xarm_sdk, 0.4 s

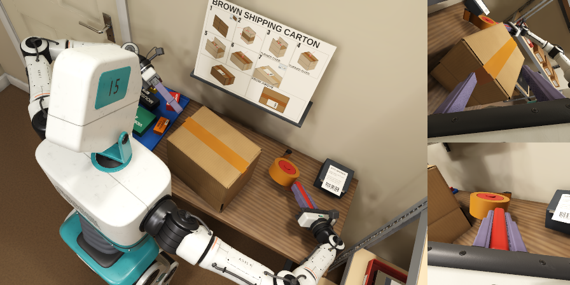R 529 -416 123, 59 74 -32, 64 -67 -37, 22. L 418 80 279, -3 -90 -43, -45 -37 81, 100. Base. Camera -166 -428 1293, 46 27 -84, 62 -78 9
right.set_servo_cartesian([529.3, -416.1, 122.7, -130.8, -60.6, -1.7])
right.set_gripper_position(146)
left.set_servo_cartesian([418.4, 79.7, 278.9, 117.8, -23.3, -13.9])
left.set_gripper_position(667)
base.move(0.0, 0.0, 0.0)

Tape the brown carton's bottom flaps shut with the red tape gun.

right.set_servo_cartesian([465.0, -459.2, 73.2, -109.4, -83.1, -35.5])
right.set_gripper_position(1)
left.set_servo_cartesian([421.8, 104.7, 230.5, 110.2, 13.0, 1.3])
base.move(0.0, -0.1, 0.0)
